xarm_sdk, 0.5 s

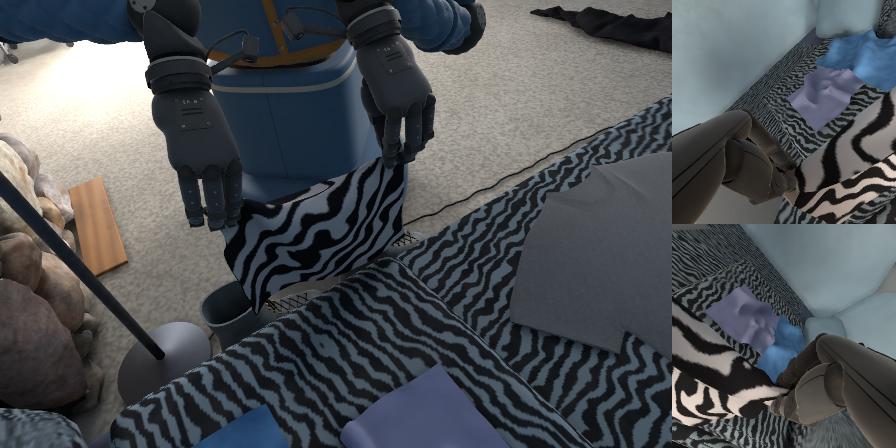R 626 132 521, 15 -17 -97, 78 62 2, 1, tips 16 37 125, 24 55 125, 6 53 127, -13 48 121. L 486 312 512, 0 0 -100, -78 -62 0, 0, tips 15 -37 124, 24 -52 125, 6 -52 125, -13 -48 121. Camera 923 374 826, -67 -24 -70, -22 97 -12
right.set_servo_cartesian([626.5, 132.0, 521.5, 179.0, 13.0, 128.2])
right.set_gripper_position(6)
right.move_thumb(15.9, 36.5, 124.6)
right.move_index(24.1, 54.6, 125.5)
right.move_middle(5.6, 52.8, 126.7)
right.move_ring(-12.6, 47.6, 120.5)
left.set_servo_cartesian([486.4, 312.3, 512.5, 180.0, 0.1, -51.5])
left.set_gripper_position(0)
left.move_thumb(14.7, -37.1, 124.0)
left.move_index(23.9, -51.9, 125.4)
left.move_middle(5.6, -52.3, 125.5)
left.move_ring(-12.6, -47.5, 121.1)

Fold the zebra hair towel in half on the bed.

right.set_servo_cartesian([626.5, 131.9, 521.6, 179.1, 13.0, 128.2])
right.set_gripper_position(0)
right.move_thumb(21.6, 75.1, 106.0)
right.move_index(22.1, 32.5, 114.8)
right.move_middle(5.6, 37.6, 118.5)
right.move_ring(-13.1, 47.5, 120.5)
left.move_thumb(21.2, -72.1, 106.6)
left.move_index(22.0, -29.1, 114.7)
left.move_middle(5.6, -39.9, 118.7)
left.move_ring(-13.1, -48.2, 121.1)
